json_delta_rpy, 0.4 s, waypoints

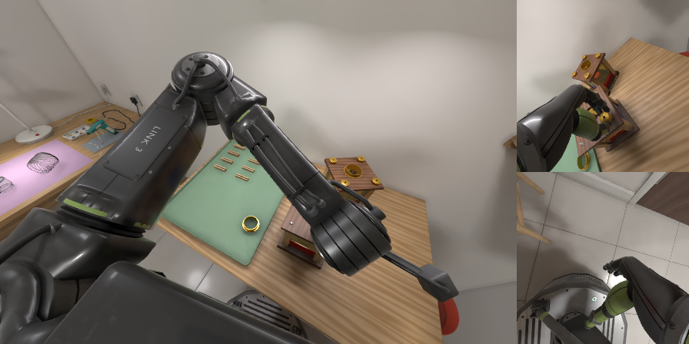R -64 -312 445, 37 52 -77, -37 -67 -64, 96, tips 15 -12 123, 21 106 124, 4 106 125, -13 107 122, -28 104 102. L 297 -91 1033, -1 0 -100, -96 28 0, 17, tips 15 -31 124, 23 -62 126, 6 -63 125, -10 -43 56, -22 -41 51. Base. Head 19 48. Camera 94 24 1425, 63 22 -74, 32 -95 0

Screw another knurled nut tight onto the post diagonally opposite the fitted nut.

{"right": {"position": {"x": 0.1, "y": -0.2, "z": 0.0}, "rotation": {"roll": -0.1, "pitch": 0.0, "yaw": 0.0}, "index": {"index_x": 0.0, "index_y": -0.1, "index_z": 0.0}, "ring": {"ring_x": 0.0, "ring_y": -0.1, "ring_z": 0.0}}, "left": {"position": {"x": -0.7, "y": -2.0, "z": -6.6}, "rotation": {"roll": 0.0, "pitch": 0.1, "yaw": 0.0}, "grip": 0.02, "thumb": {"thumb_x": 2.9, "thumb_y": -21.4, "thumb_z": -7.2}, "index": {"index_x": -1.3, "index_y": 12.0, "index_z": -4.0}, "middle": {"middle_x": -0.1, "middle_y": 9.0, "middle_z": -3.7}, "ring": {"ring_x": -0.1, "ring_y": -0.3, "ring_z": -0.2}, "little": {"little_x": 0.5, "little_y": 0.4, "little_z": 0.8}}, "base": {"forward": 0.1, "left": -0.1, "turn_left": 0.0}}
